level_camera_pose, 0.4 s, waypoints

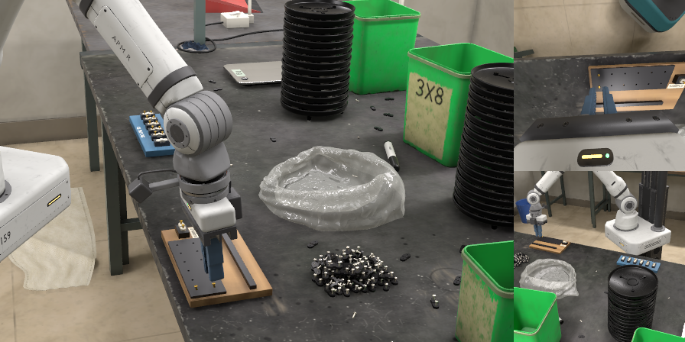R -43 575 921, 10 99 4, -35 0 94, 12. Camera 1385, 1 42 91, 100 -3 0
R489644480510599504465500594012

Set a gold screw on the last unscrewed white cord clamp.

R489648480510599503470500595012
